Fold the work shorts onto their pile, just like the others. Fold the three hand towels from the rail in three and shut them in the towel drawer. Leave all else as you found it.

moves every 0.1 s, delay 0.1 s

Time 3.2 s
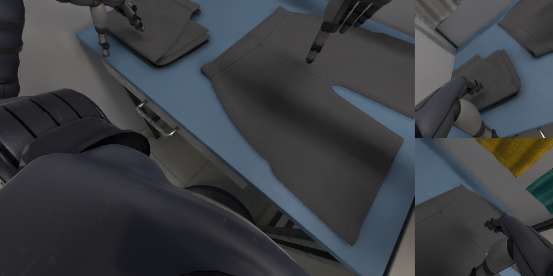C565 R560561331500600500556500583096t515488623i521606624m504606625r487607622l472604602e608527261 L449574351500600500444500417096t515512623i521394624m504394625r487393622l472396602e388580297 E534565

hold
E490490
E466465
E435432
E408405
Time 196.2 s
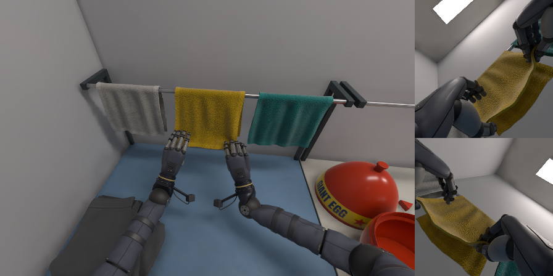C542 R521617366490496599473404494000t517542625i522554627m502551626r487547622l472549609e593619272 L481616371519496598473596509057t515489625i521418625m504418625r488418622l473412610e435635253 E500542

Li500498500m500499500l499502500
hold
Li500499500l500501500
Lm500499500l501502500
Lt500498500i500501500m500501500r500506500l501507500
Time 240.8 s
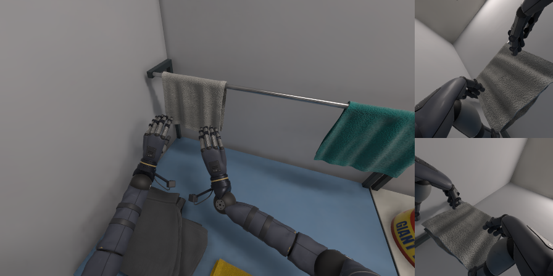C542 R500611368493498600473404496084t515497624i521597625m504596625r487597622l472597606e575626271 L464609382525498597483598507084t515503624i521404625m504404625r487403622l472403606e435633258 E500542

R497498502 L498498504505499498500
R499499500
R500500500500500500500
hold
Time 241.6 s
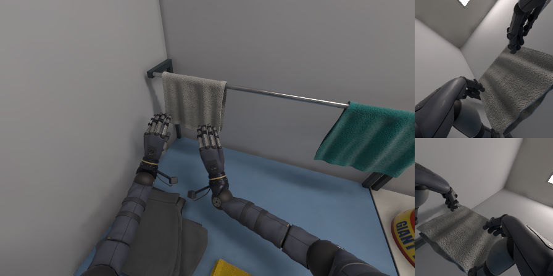C542 R500611370492490599474404488084t515497624i521597625m504596625r487597622l472597606e572624276 L463609385523490597486598514084t515503624i521404625m504404625r487403622l472403606e438631264 E500542

R505503514505500500500 L505503510505500499500
R506503516506500501500 L505502512506500499500
R506503517506500501500 L506502514506500498500
R507501518505500500500 L507502516505500499500
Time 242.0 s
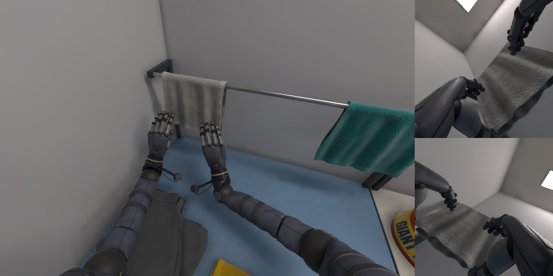C542 R502612375492483598474405481084t515497624i521597625m504596625r487597622l472597606e569621281 L465610388523483596487597520084t515503624i521404625m504404625r487403622l472403606e442628272 E500542

R508500518504500500500 L507501516504500499500
R508500516503500500500 L506500516
R506500514502501500500 L506500514502500500500
R504500510502501500500 L504499510502500500500
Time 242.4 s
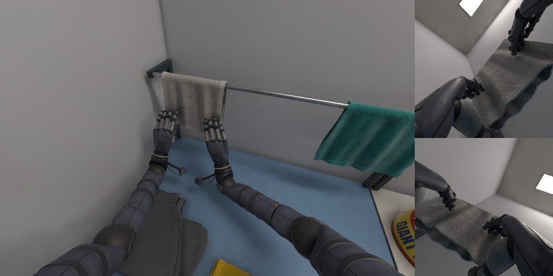C542 R505612383492476597474407475084t515497624i521597625m504596625r487597622l472597606e564617286 L468610395523477595489596526084t515503624i521404625m504404625r487403622l472403606e446620284 E500542

R502498505 L502497505
R501494502 L501494502500500500500
R501490500t500501500r500498500l500498501 L500491500t500499500i500501500m500501500r500501500l500501500
R500491498499500500500i500499500m500499500r501499500l501500500 L499492498499500500500
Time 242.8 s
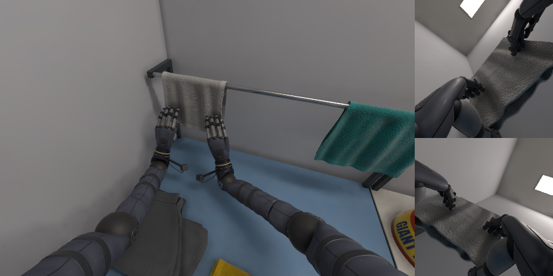C542 R506610386493474596474407473084t515497624i521597625m504596625r487597622l472597606e562615289 L470608398523475594489595528084t515503624i521404625m504404625r487403622l472403606e447615289 E500542

R499496496497500500500t500504500i500496500m500496500r500496500l500498501 L498496496497500501500t500496500i500504500m500504500r500503500l499500500
R496498492495500500500t500508501m500498500r500495500l500496502 L496498492495500501500t500487501i500507501r500507500l500505502
R495498487494500499500t501522500i499489501m500494500r500495500 L495498487494500501500t501475500i499513501m500507500r500507500l500506503
R495497485494500499500t502535496i499482500m500490499r500495500l500495502 L494498485494500501500t502463496i499520500m500511500r500507500l501507503
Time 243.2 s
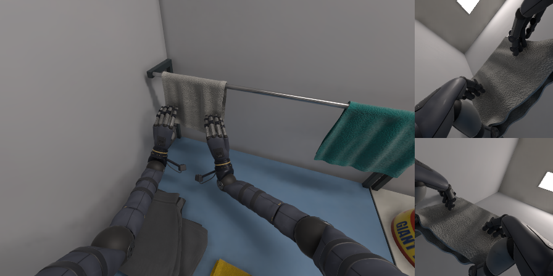C542 R505608384493480598474406479075t515503625i521593625m504593625r487592622l472594608e566617286 L468606396523480595488597523071t515495625i521409626m504407625r487408622l472406607e445621282 E500542

R495498485494500500500t502535494i499481499m500488499r500496500l500496501 L494498485495500502500t500502499i500502499m500505500
R495498486494500500500t501526493i500482497m500485498r500490500l501490501 L494498486495500502500t499514500i501496499m500502500
R495497487494500499500t500512496i500487498m500487499r500487500l500490501 L494497486494500501500t499516501i501496500m500503500r500506500l499504500
R495496488495500500500t499497501i500496500m500494500r500491500l500495500 L495496487495500501500t500506500i500499500m500502500r500503500l500503500
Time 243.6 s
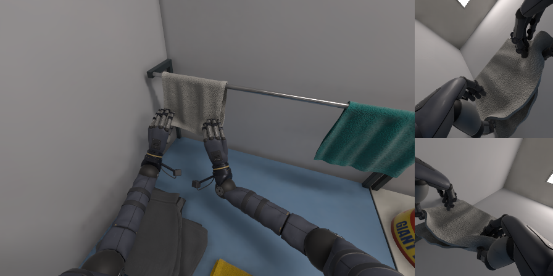C542 R503608377493490599473404488018t517541619i520570624m504578624r487584622l473584610e572620281 L466606390523490597485598514058t515488624i521416625m504414625r487413622l473411609e441628271 E500542

R496496489496500500500t499483505i500505501l500497500 L496496489496500501500t500499500i500502500m500503500r500503500
R497497491497499500500t498471505i501515501m500508501r500505500l500503499 L496497491497500501500l500501500
R498498493497499500500t499475503i501514501m500508501l500504500 L497498494498500500500l500501500
R499499496t499484501 L499499497499500500500
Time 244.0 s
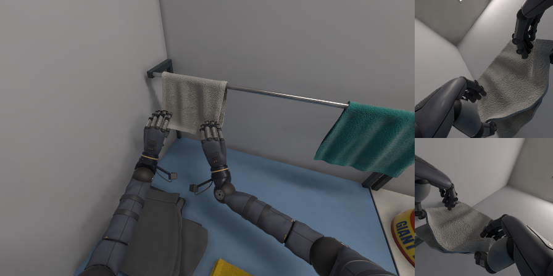C542 R501606373492495600473404493032t516527623i521573625m504576624r487578622l473581609e574623277 L464605386524495597484598509057t515489624i521417625m504417625r487417622l473414609e437631264 E500542

hold
hold
hold
hold
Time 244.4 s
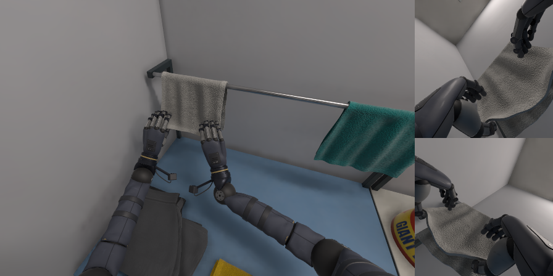C542 R501606372492497600473404495056t515511624i521582625m504582625r487583622l472585610e575623276 L464604385524496597484598508056t515488624i521417625m504418625r488417622l473415609e436632263 E500542

hold
hold
hold
hold
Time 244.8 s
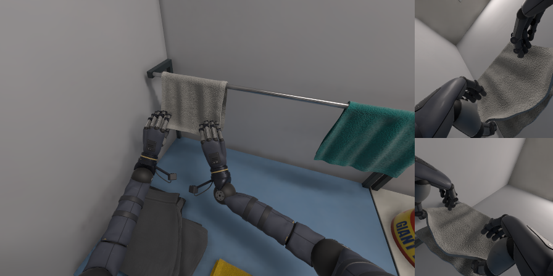C542 R501606372492497600473404495056t515511624i521582625m504582625r487583622l472585610e575623276 L464604385524496597484598508056t515488624i521417625m504418625r488417622l473415609e436632263 E500542

hold
hold
hold
hold
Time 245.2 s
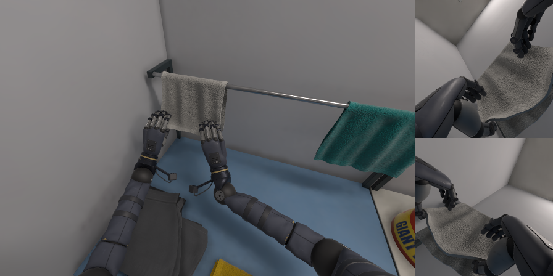C542 R501606372492497600473404495056t515511624i521582625m504582625r487583622l472585610e575623276 L464604385524496597484598508056t515488624i521417625m504418625r488417622l473415609e436632263 E500542

hold
hold
hold
hold
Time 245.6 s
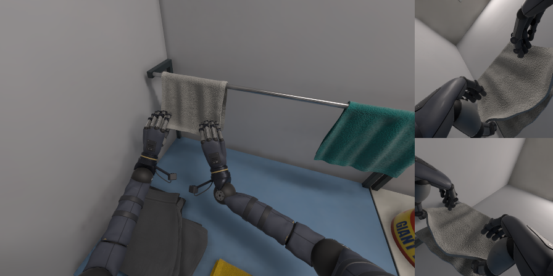C542 R501606372492497600473404495056t515511624i521582625m504582625r487583622l472585610e575623276 L464604385524496597484598508056t515488624i521417625m504418625r488417622l473415609e436632263 E500542

hold
hold
hold
hold
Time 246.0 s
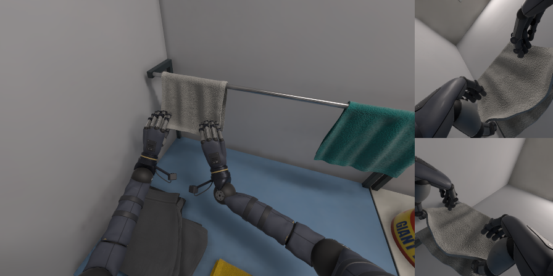C542 R501606372492497600473404495056t515511624i521582625m504582625r487583622l472585610e575623276 L464604385524496597484598508056t515488624i521417625m504418625r488417622l473415609e436632263 E500542

hold
hold
hold
hold
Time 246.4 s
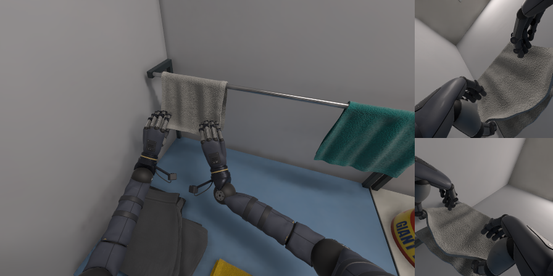C542 R501606372492497600473404495056t515511624i521582625m504582625r487583622l472585610e575623276 L464604385524496597484598508056t515488624i521417625m504418625r488417622l473415609e436632263 E500542

hold
hold
hold
hold
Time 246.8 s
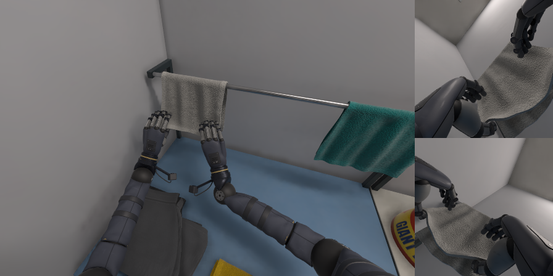C542 R501606372492497600473404495056t515511624i521582625m504582625r487583622l472585610e575623276 L464604385524496597484598508056t515488624i521417625m504418625r488417622l473415609e436632263 E500542

hold
hold
hold
hold
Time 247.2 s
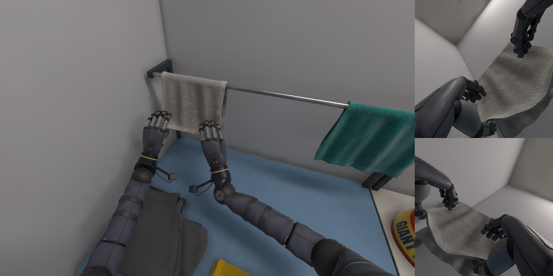C542 R501606372492497600473404495056t515511624i521582625m504582625r487583622l472585610e575623276 L464604385524496597484598508056t515488624i521417625m504418625r488417622l473415609e436632263 E500542

hold
hold
hold
hold
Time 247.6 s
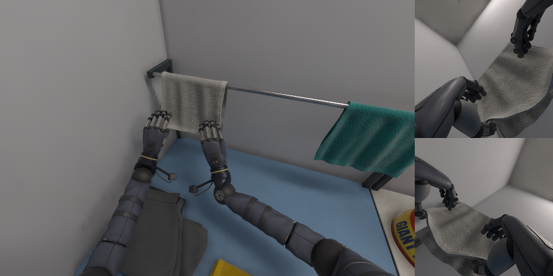C542 R501606372492497600473404495056t515511624i521582625m504582625r487583622l472585610e575623276 L464604385524496597484598508056t515488624i521417625m504418625r488417622l473415609e436632263 E500542

hold
hold
hold
hold
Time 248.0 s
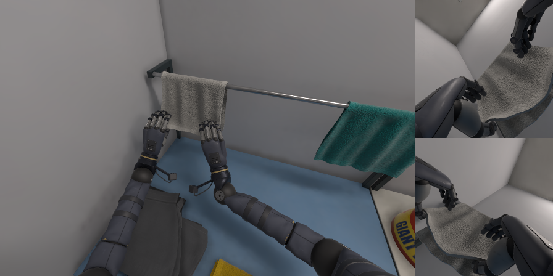C542 R501606372492497600473404495056t515511624i521582625m504582625r487583622l472585610e575623276 L464604385524496597484598508056t515488624i521417625m504418625r488417622l473415609e436632263 E500542

Rt500504500i500499500r500494500l500494500 Lt500498500i500502500m500501500r500506500l500506500
R501499501t501510500i499495500m500498500 L499499501t500490499i500506500m500503500
Rt500503500i500499500m500499500 Lt500499500i500502500m500502500
R501499501t501512499i500494500m500496500r500497500l500497500 L500499501t500490499i500506500m500504500r500504500l500503500
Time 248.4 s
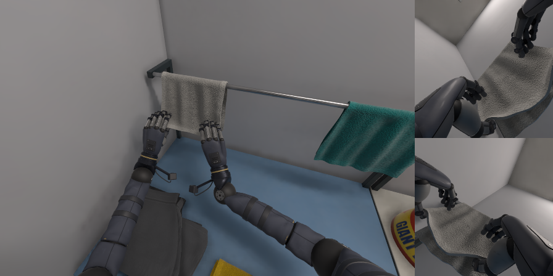C542 R501606373492497600473404495049t515517624i521580625m504581625r487578622l472579610e575623276 L464604385524496597484598508048t515483624i521421625m504419625r488422622l473421609e436632263 E500542

R501499501t500501500i500497500l500499500 Lt500499500i500503500
R502499501t500503500i500495500m500495500r500496500l500497500 L500499501t500497500i500505500m500505500r500504500l500504500
R502499501i500495500m500495500l500497500 Lt500499501i500504500m500505500
R501499501t500503500i500495500m500495500r500495500 L500499501t500497500i500505500m500505500r500505500l500504500
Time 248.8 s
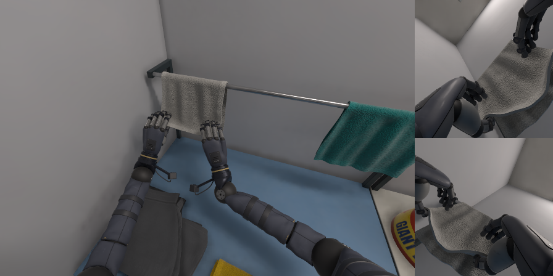C542 R501606373492497600473404495041t515521624i521576626m504577625r487575622l472578610e575623276 L464604385524496597484598508042t515480624i521425625m504423625r488425622l472423609e436631264 E500542

R501499501i500495500m500495500l500497500 L500499501t500496500i500504500m500505500l500503500
R501499501t500503500i500495500m500495500r500495500l500497500 L500499501t500496500i500502500m500501500r500505500l500505500
R501499501t500503500i500496500m500495500l500496500 Lt501485497i500507499m500504499r500504500l500504500
R501499501t499503500i500495500m500495500r500495500l500496500 L500500501t500496500i500505500m500505500r500505500l500505500
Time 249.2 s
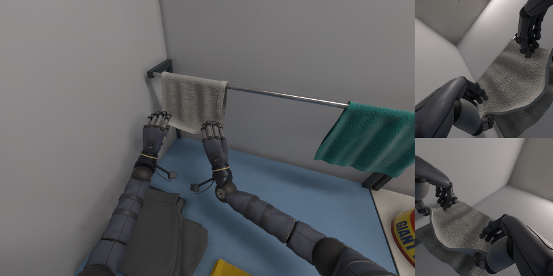C542 R502605374492497600473404495032t516523624i521570626m504571625r487570622l472574610e575623277 L464604386524496597484598508033t515477624i521430625m504429625r488430622l472428609e436631264 E500542

R502500500t500503500m500495500l500496500 Lt499497500
R501501500t500503500i500495500m500495500r500495500l500495500 Lt499501501i500503500m500504500r500504500l500505500
R501502500t500504500m500496500r500497500l500495500 L499502500t500498501i500504500m500505500
R501502500i500495500m500495500r500495500l500494500 L499503500t500497500i500504500m500505500r500505500l500505500
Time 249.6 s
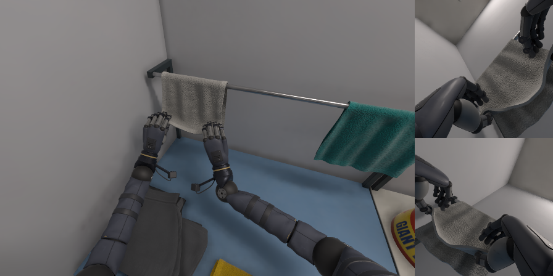C542 R503606374492497600473404495022t515527624i521564626m504564625r487564622l472568610e576623277 L464604386524496597484598508021t515471624i521436625m504434625r488436622l472434609e436631264 E500542

R501503500t500504500m500496500r500497500l500495500 L499503500t500496500i500504500m500504500
R500503500t500504500i500495500m500495500r500495500l500494500 L500502500t500496500i500504500m500505500r500505500l500505500
R500503500t500504500m500496500 L500502500t500496500i500504500m500505500
R501502500t500504500 L500502500t500498500i500501500m500501500r500504499l500504500
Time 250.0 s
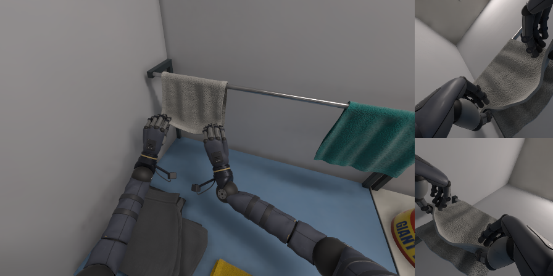C542 R503607374492497600473404495012t515532624i521559626m504559625r487559622l472561610e576623277 L463605386524496597484598508011t515466624i521441625m504440625r488441622l472439609e436631264 E500542

R501501500t500504500 Lt501489497i500506498m500502499r500504499l500504500
Rt500505499i500496499m500499500r500494500l500494500 Lt500498500i500501500m500501500r500500499l501500500
Rt501511497i500492498m500497499r500493500l500493500 Lt500494498i500503499m500502499r500503500l501503500
Rt500504500i500495500m500495500l501493499 L500501500t501484493i499509497m500505498
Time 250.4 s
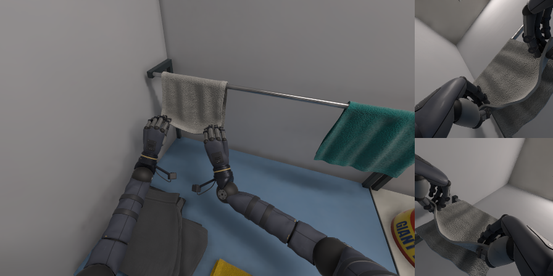C542 R503607374492497600473404495004t515537624i521555625m504556625r487555622l472556610e576623277 L463606386524496597484598508003t516461624i521443625m504442625r488444621l472442609e436631265 E500542

R500500500i500496500r500494500l501494499 Lt503472486i499516493m501509496r500504500l500503500
Rt499497501i500501500m500496500 Lt504471485i499516493r500502500
Rm500495500 Lt504473486
Rm500495500 Lt504473486i498517493r500501500l500501500
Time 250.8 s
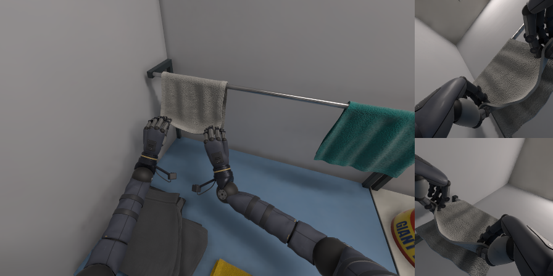C542 R503607374492497600473404495002t515536625i521554626m504552625r487548622l473549609e576623277 L463606386524496597484598508000t516458622i522444625m505446623r488448621l473445609e436631265 E500542

Rt500504499i500498500m500499500 Lm500507498
Rt502518494i499491497m500498498 Lt504473485m500507497l500501500
Rt503531487i498484493m501494495 Lt504472485i498519492r500501500l500501500
Rt504536482i498481491m501491494 Lm500507497l500502500
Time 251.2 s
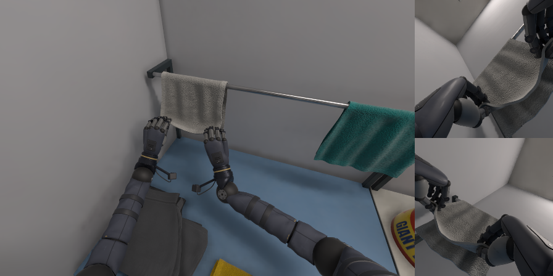C542 R503607374492497600473404495000t515538624i521553625m504550625r487547622l473549609e576623277 L463606386524496597484598508000t515457622i521444625m505447624r488449621l473446609e436631265 E500542

Ll500501500
Rt505533483 Lr500501500
Rm501490495
Rt504532483
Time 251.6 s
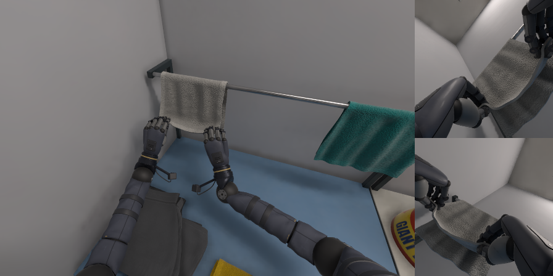C542 R503607374492497600473404495000t516541624i522553626m504551625r487547622l473549609e576623277 L463606386524496597484598508000t513457622i517443625m504447624r488450621l472448609e436631265 E500542

Ll500501500
hold
Li502520492m501507497
hold
Lt506471485
hold
Lr500501500
Lt505470484i499520491
R500499499 L499498499m501508496
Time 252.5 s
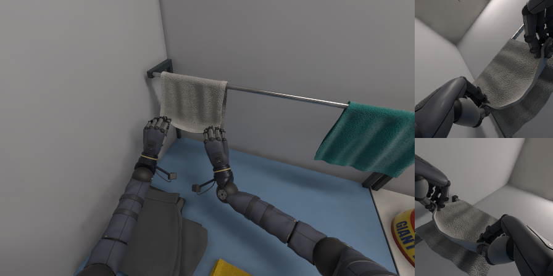C542 R503607374492497600473404495000t516541624i522553626m505551625r487547622l473549609e576623277 L463606386524496597484598508000t515458623i520444625m504447624r488450621l472449609e436631265 E500542

R499490494 L498490495499500500500
R499479488499500500500e504506490 L497480490498499499500
R499468483498501499500 L497467484498498498500
R500460480498500499500 L497458480498498498500
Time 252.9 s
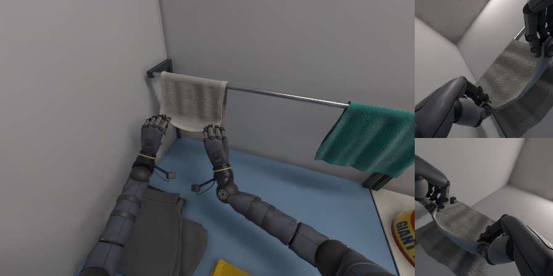C542 R503603371492497600473404495000t516541624i522553626m505551625r487547622l473549609e577624274 L462601384523498597485599506000t516457623i524445625m505447624r488451621l472449609e435632262 E500542

R502455481 L498455482498498499500
R503454485499499500500 L500456485498497499500
R504455488499498499500 L502455487499497499500
R505454489499498499500e501498503 L502454487499497499500
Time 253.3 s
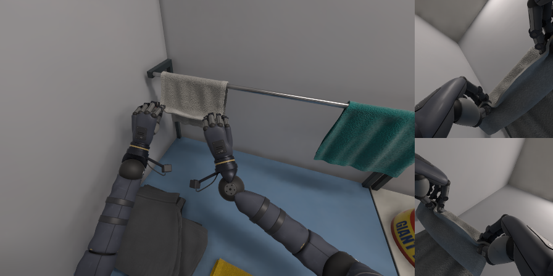C542 R503584364491500600472404498000t516541624i522553626m505551625r487547622l473549609e578626270 L462583377519501598487599502000t516457623i524445625m505447624r488451621l472449609e433633258 E500542

R506453489499498499500e504493510 L504453488499497499500
R506452490500498499500e509486518 L505453488499497499500
R506453492499498499500e514479525 L506454490499497499500
R507454493499498499500e516474528 L507455492499497499500
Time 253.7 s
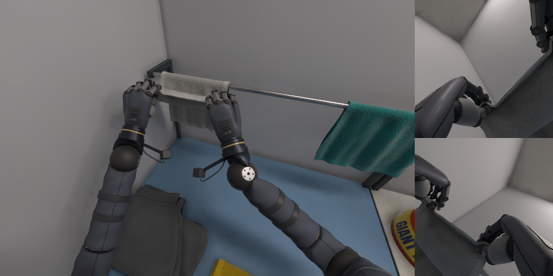C542 R506563359488502599471404498000t516541624i522553626m505551625r487547622l473549609e580623274 L463562371515502599488599499000t516457623i524445625m505447624r488451621l472449609e433631262 E500542

R506462495499498498500e514475524 L507462494
R505472497e510480518 L506472495500499500500
R502485498 L503485497500499500500
hold
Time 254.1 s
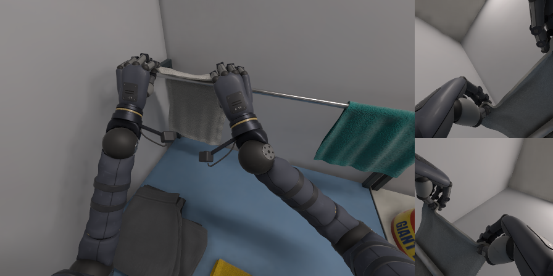C542 R508546357486503599469405499000t516541624i522553626m505551625r487547622l473549609e586612285 L465546368512504599489599498000t516457623i524445625m505447624r488451621l472449609e435627271 E500542

R500500500 L499499500
hold
hold
hold
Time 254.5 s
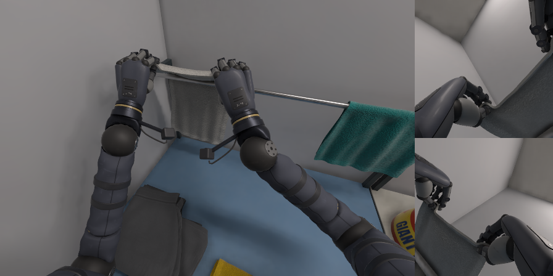C542 R508545357486503599469405499000t516541624i522553626m505551625r487547622l473549609e586612285 L466544368511503599489599498000t516457623i524445625m505447624r488451621l472449609e435627272 E500542

hold
hold
hold
R500499500
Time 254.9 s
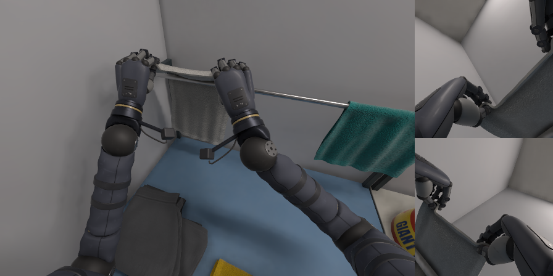C542 R508545357486503599469405499000t516541624i522553626m505551625r487547622l473549609e586612285 L466544368512503599489599498000t516457623i524445625m505447624r488451621l472449609e435627272 E500542

R500495500e501494500 L500495500e498494500
R500487499e501487500 L500487500e498487500
R500482499e500482499 L500482499e499482500
R500483499e500484499 L500483498e500483499
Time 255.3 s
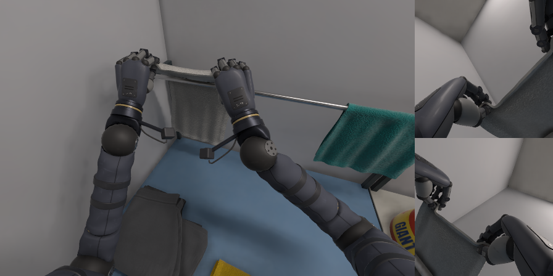C542 R508545357486503599469405499000t516541624i522553626m505551625r487547622l473549609e586610285 L466544368512503599489599498000t516457623i524445625m505447624r488451621l472449609e435626272 E500542

R500490499e500490499 L500489499e500489499
hold
hold
hold
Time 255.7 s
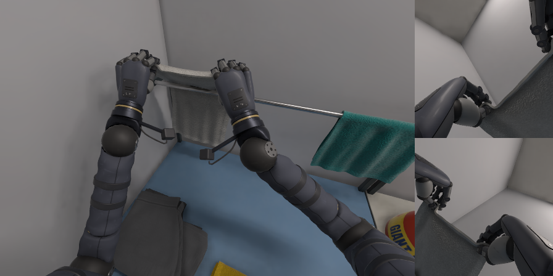C542 R508546357486503599469405499000t516541624i522553626m505551625r487547622l473549609e586612285 L466544368512503599489599498000t516457623i524445625m505447624r488451621l472449609e435627272 E500542

hold
hold
hold
hold
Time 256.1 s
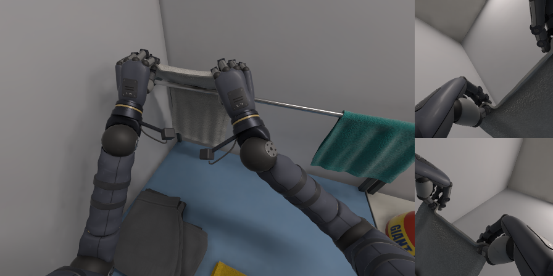C542 R508546357486503599469405499000t516541624i522553626m505551625r487547622l473549609e586612285 L466544368512503599489599498000t516457623i524445625m505447624r488451621l472449609e435627272 E500542

B494500500
B482500500
B467500500
B455500500
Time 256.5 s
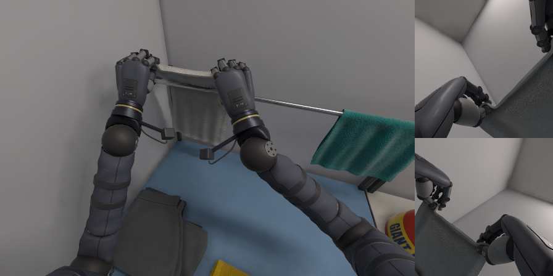C542 R508546356486504599469405499000t516541624i522553626m505551625r487547622l473549609e586611283 L466545368512504599489599497000t516457623i524445625m505447624r488451621l472449609e435627270 E500542

B448500500
L500497494500500500500 B447500499
B452500499
L500502504 B462500500
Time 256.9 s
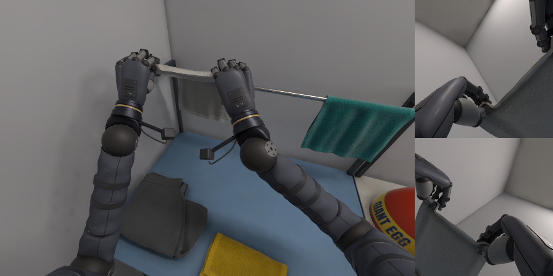C542 R508545357486503599469405498000t516541624i522553626m505551625r487547622l473549609e586612287 L466544368512503599489599498000t516457623i524445625m505447624r488451621l472449609e434627273 E500542

B476500500
hold
hold
hold
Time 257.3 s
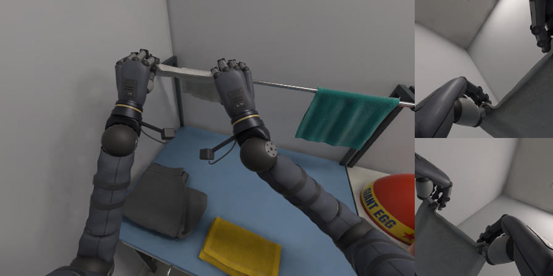C542 R508545357486503599469405498000t516541624i522553626m505551625r487547622l473549609e586612287 L466544368512503599489599498000t516457623i524445625m505447624r488451621l472449609e434627274 E500542

hold
hold
L500498496
hold
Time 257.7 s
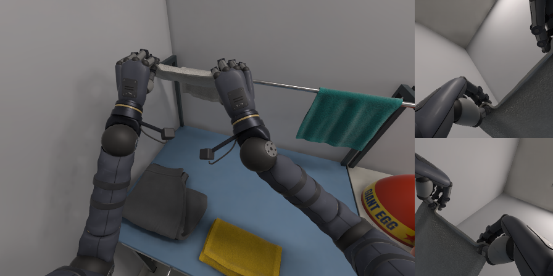C542 R508546357486503599469405499000t516541624i522553626m505551625r487547622l473549609e586612285 L466544368512504599489599498000t516457623i524445625m505447624r488451621l472449609e434627272 E500542

hold
hold
hold
hold
